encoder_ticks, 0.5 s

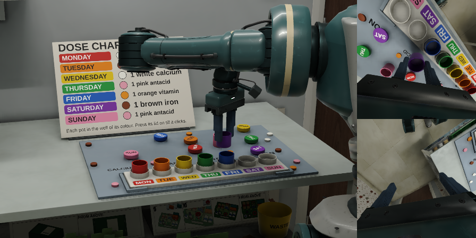R joints 95 40 -84 114 -83 96 -105, 396 -129 239, 0 0 -100, 0 100 0, 110. L joints 72 74 -87 118 -102 78 -83, 376 327 89, 1 -1 -100, -79 61 -2, 39. Torso joints 414. Base. Camera -1117 333 641, 94 7 -32, 8 -100 1
3125,2500,1089,3348,1102,3145,854,110,2866,2890,1053,3386,891,2939,1102,39,414,0,0,2048

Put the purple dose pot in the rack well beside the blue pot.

3126,2500,1090,3348,1104,3146,854,110,2882,2833,1012,3480,854,2955,1255,35,413,0,0,2048
